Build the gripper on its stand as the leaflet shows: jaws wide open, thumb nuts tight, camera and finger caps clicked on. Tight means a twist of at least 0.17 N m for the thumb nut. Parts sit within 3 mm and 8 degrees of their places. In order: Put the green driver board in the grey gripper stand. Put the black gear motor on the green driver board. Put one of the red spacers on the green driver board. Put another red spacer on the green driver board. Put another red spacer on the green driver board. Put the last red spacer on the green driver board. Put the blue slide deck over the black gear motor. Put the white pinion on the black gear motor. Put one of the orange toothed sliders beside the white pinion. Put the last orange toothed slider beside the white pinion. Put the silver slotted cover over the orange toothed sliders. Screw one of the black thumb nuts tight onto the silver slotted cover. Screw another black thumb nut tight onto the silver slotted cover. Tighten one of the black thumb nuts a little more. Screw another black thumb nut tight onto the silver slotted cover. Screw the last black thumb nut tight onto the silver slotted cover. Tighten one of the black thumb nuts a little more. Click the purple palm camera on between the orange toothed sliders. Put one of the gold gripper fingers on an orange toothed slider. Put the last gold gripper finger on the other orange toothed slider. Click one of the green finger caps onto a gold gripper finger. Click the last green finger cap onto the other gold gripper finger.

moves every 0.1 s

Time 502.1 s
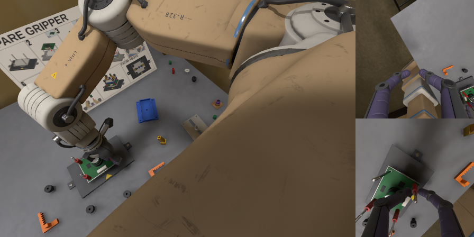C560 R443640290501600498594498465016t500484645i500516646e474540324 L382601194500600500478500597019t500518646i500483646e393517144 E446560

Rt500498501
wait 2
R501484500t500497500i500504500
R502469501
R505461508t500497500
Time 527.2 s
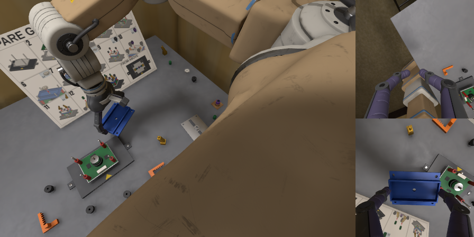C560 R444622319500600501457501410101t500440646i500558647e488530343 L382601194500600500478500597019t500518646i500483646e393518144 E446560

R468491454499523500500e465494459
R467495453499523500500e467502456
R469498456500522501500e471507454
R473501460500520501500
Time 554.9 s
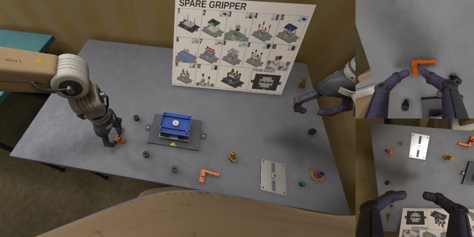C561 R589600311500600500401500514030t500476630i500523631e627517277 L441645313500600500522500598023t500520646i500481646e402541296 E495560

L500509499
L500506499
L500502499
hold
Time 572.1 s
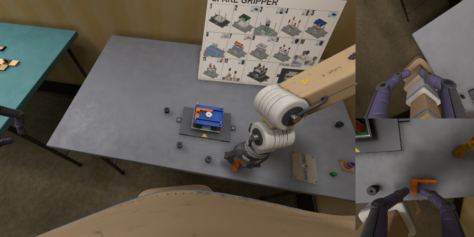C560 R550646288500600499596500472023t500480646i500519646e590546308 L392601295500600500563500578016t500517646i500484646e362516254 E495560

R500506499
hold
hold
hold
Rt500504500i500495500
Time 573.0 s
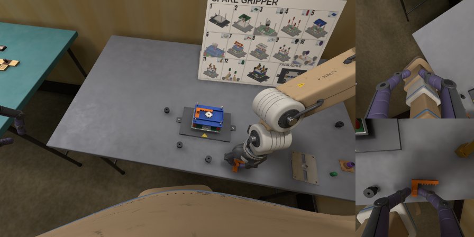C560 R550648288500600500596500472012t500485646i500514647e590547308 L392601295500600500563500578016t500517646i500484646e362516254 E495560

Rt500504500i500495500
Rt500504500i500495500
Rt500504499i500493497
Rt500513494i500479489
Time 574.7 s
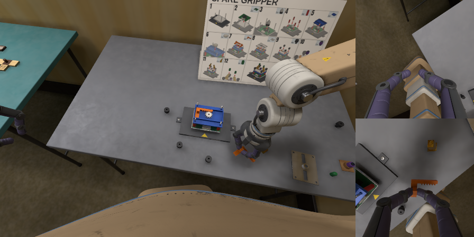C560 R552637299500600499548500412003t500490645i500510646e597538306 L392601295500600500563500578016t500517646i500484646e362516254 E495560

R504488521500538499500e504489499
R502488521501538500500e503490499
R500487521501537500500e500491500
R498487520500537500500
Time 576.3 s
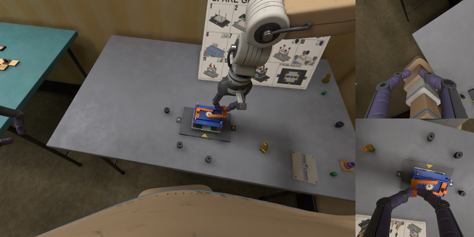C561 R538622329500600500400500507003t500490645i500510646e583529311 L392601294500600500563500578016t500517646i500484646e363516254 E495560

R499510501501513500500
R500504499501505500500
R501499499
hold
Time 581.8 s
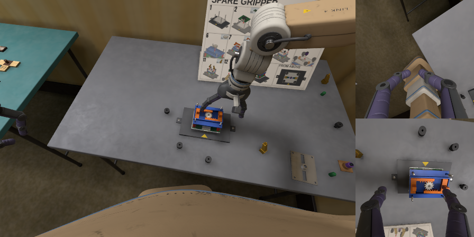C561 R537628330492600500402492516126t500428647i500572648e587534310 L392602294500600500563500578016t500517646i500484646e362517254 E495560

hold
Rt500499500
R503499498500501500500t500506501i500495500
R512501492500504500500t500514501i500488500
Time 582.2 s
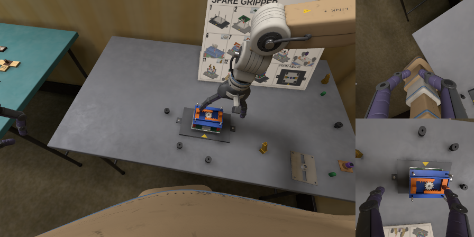C561 R538628330492600500402493517126t500427646i500572647e587534310 L392602294500600500563500578016t500517646i500484646e362517254 E495560

R524504485500508499500t500512500
R536507479500512499500t500509499i500490499
R544509475499514499500t500505499i500490499
R548510473499516499500t500505500i500489500e539505481
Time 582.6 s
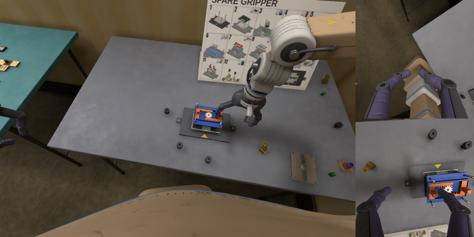C561 R551630322494600501405494532100t500441646i500557647e600536305 L392602294500600500563500578016t500517646i500484646e362517254 E495560

R547510473500516498500t500505500i500488500e538502478
R547510473500516498500t500507500i500488497
R548510473499516499500t500508500i500488493
R548511473499516499500t500508500i500487486
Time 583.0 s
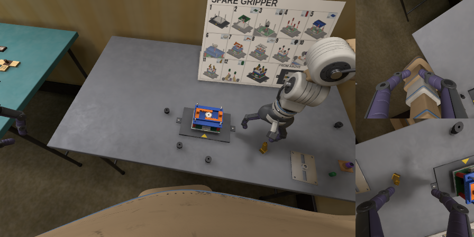C560 R570635311496600502415496553076t500449646i500542644e616537294 L392602295500600500563500578016t500517646i500484646e362517254 E495560

R547510473499516499500t500508498i500488487
R547510473499516498500t500508494i500490491
R547510472499516498500t500508491i500490496
R548510472499516499500t500510488i500494499
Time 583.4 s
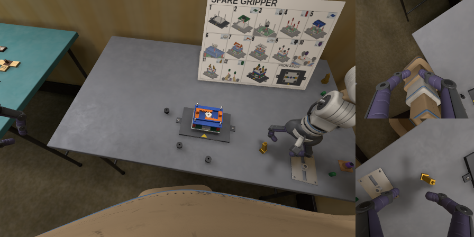C560 R590640300498600501430498571050t500460640i500527631e630540277 L392602295500600500563500578016t500517646i500484646e362517254 E495560

R546510473499516499500t500511490i500495500
R544510475499515499500t500509493
R537509479499513499500t500506497
R527511485500509499500t500505499
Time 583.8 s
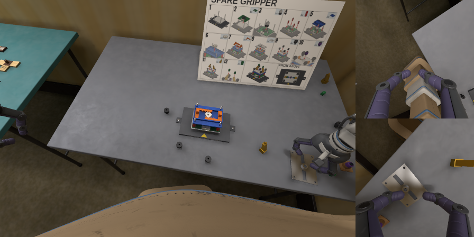C560 R607644291499600500446500584034t500472630i500523631e637540260 L392602295500600500563500578016t500517646i500484646e362517254 E495560

R515512490500505499500t500501501
R506507496t500503500
R502502498
hold
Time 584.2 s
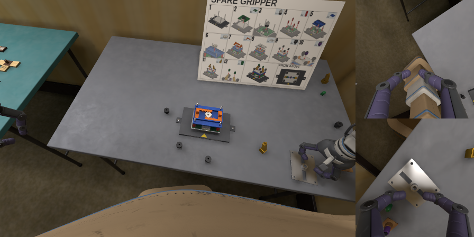C560 R612648288500600500450500587030t500476630i500522631e638541258 L392602295500600499563500578016t500517646i500484646e362517254 E495560

Rt500501500
hold
hold
R498498500
hold
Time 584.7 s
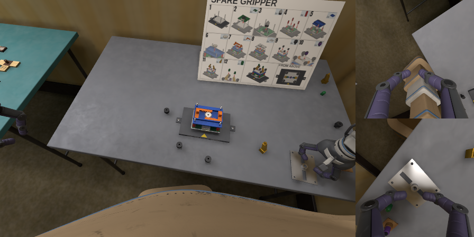C560 R612648288500600500450500587029t500477630i500522631e638541258 L392602295500600500563500578016t500517646i500484646e362517254 E495560

hold
hold
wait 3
R499505498
R499511497500501500500
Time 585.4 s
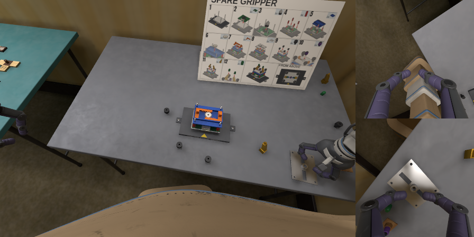C560 R611648288500600500450500587029t500477630i500522631e638541258 L392602295500600500563500578016t500517646i500484646e362517254 E495560

R499513497
R500511498
R500509498
R499506499
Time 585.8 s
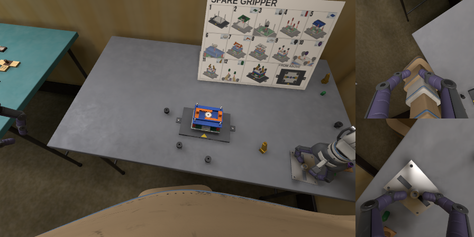C560 R611654288500600500451500587029t500477630i500522631e637543261 L392602295500600500563500578016t500517646i500484646e362517254 E495560

hold
hold
hold
R500499499t500505500i500495500
hold
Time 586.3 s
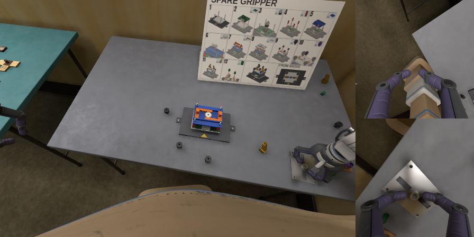C560 R611655288500600500451500587027t500478630i500521631e637543261 L392602295500600500563500578016t500517646i500484646e362517254 E495560

Ri500495500
Rt500503500i500495500
Ri500495500
Rt500503500i500495500
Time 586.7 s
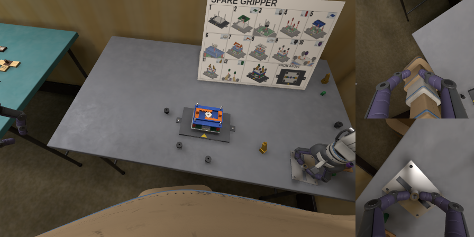C560 R611655287500600500451500587016t500483630i500515631e637543261 L392602295500600500563500578016t500517646i500484646e362517254 E495560

Rt500503500i500501500
Rt500503498i500493496
Rt500507495i500485491
Rt500511492i500479486
Ri500481488
Rt500510495i500485492
Rt500506497i500489495
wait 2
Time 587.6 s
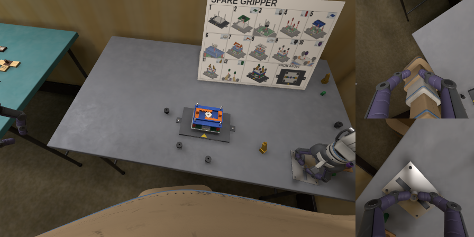C560 R611655287500600500451500587012t500484630i500513630e637543261 L392602295500600500563500578016t500517646i500484646e362517254 E495560

hold
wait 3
R499485500501496500500
R495471502501490500500
R484463507500484500500t500507496i500488494
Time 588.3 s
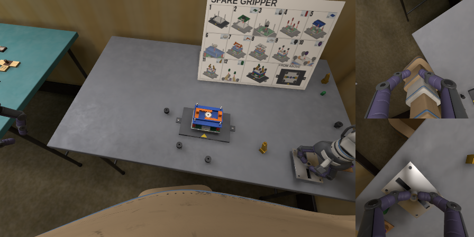C560 R610648288499600501443499582012t500484630i500513631e638541258 L392601295500600500563500578016t500517646i500484646e362517254 E495560

R472463514499479499500t500509495i500486492
R462468520499476499500t500510494i500484490
R457475523500476500500t500512492i500482488
R454477524500476500500t500513492i500480487e478493549
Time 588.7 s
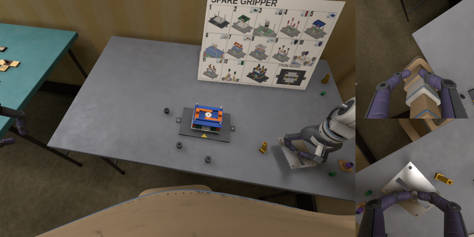C560 R594636297500600500419499559012t500484630i500513631e634540269 L392602295500600499563500578016t500517646i500484646e362517254 E495560

R454478524500476500500t500515491i500478485e473490550
R453479524500476500500
R453481524499476500500t500516490i500476484
R453484524499476500500
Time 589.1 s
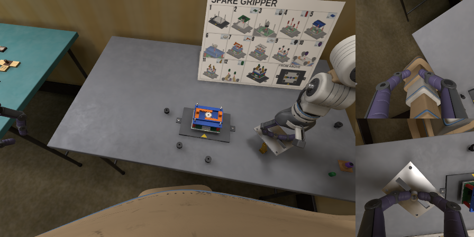C560 R575628307500600500404500528012t500485630i500513631e622536289 L392602295500600500563500578016t500517646i500484646e362517254 E495560

R451486526500476500500e454484541
R451489526500476500500e451484537
R452491526500476500500e452488531
R451494525500476501500e452494525
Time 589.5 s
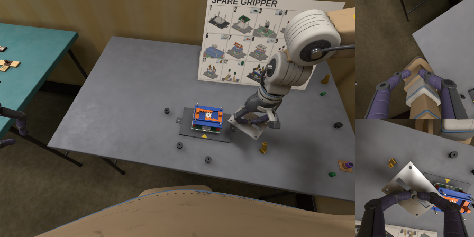C560 R555625318500600499400500493012t500485630i500513631e602531304 L392602295500600500563500578016t500517646i500484646e362517254 E495560

R451497525501476501500
R452499525501476501500
R452499525501476500500
R455500524501477500500
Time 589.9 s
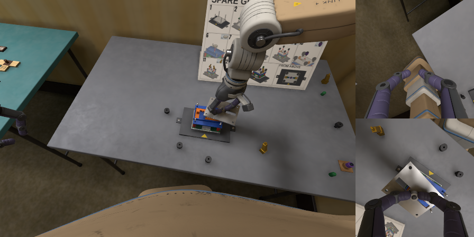C561 R534624329500600499408500460012t500485630i500513631e581530311 L392602294500600500563500578016t500517646i500484646e362517254 E495560

R461501521501480500500
R472504515501486501500
R483506509501492501500
R494504503501496501500
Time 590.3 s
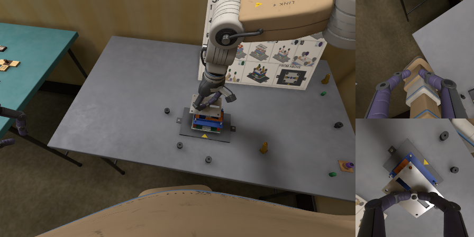C561 R523627335500600499417500444012t500485630i500513631e566532312 L392602294500600500563500578016t500517646i500484646e363517254 E495560

R499501500
hold
hold
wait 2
R503498499
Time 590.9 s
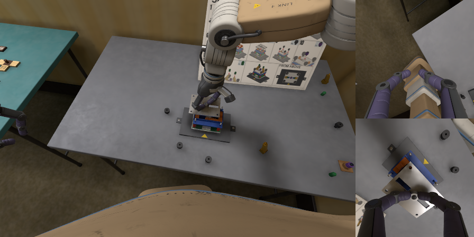C561 R523627335500600500418500443012t500485630i500513631e566532312 L392602294500600500563500578016t500517646i500484646e363517254 E495560

R503499498
R503499498
hold
R501498499
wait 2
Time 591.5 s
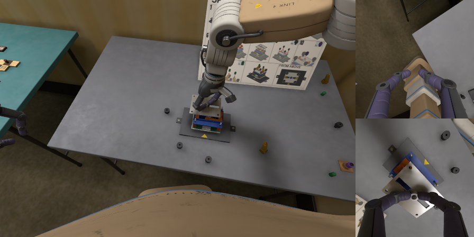C561 R524627335500600500418500443012t500485630i500513631e566532312 L392602294500600500563500578016t500517646i500484646e363517254 E495560

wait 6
R504499495
R507500491500500501500
R508500489501500502500
R508501490501501502500
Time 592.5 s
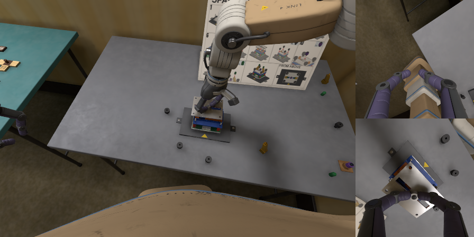C561 R525627332499600500418499443012t500485630i500513631e570532312 L392602294500600500563500578016t500517646i500484646e363517254 E495560

R506502492500501502500
R504503494
R503502496
hold
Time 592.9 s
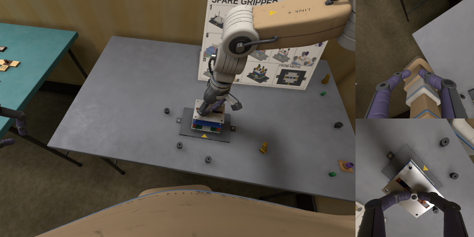C561 R527629330497600500417498444012t500485630i500513631e573533312 L392602294500600500563500578016t500517646i500484646e362517254 E495560

hold
hold
R501500499
R501502499
R501503499
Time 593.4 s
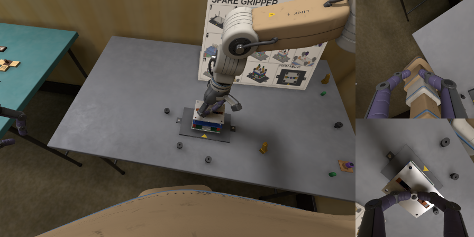C561 R527630330497600500417498444012t500485630i500513631e573534312 L392602294500600500563500578016t500517646i500484646e363517254 E495560

R501504499
R501504499
R501504499
R501504499501499501500e499501500
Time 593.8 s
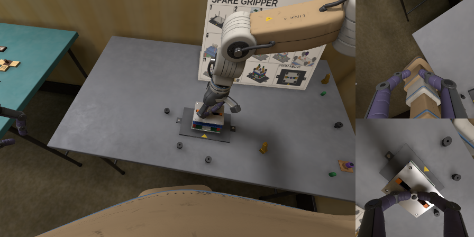C561 R527632330497600500417498444012t500485630i500513631e573535312 L392602294500600500563500578016t500517646i500484646e363517254 E495560

R501504499
R502503499
R501504499
R501503499
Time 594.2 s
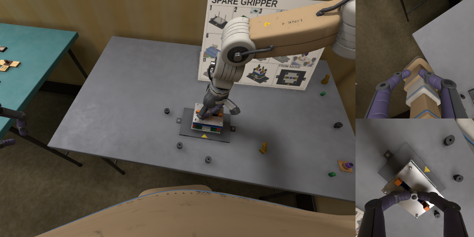C561 R527635330496600501418497443012t500485630i500513631e573536312 L392602294500600500563500578016t500517646i500484646e362517254 E495560

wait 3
Rt500508495i500487492
Rt500499500i500499500
Rt500498500i500502500
Rt500496500i500505500
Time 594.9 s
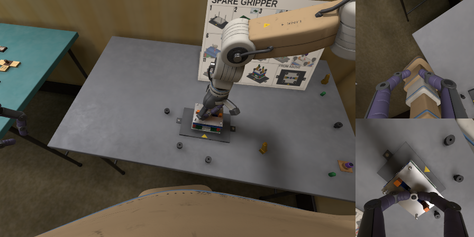C561 R527635330496600501418497443015t500483630i500514632e573537312 L392602294500600500563500578016t500517646i500484646e363517254 E495560

Rt500494500i500507500
Rt500497500
Rt500500499i500503499
hold
Rt500501500i500500499
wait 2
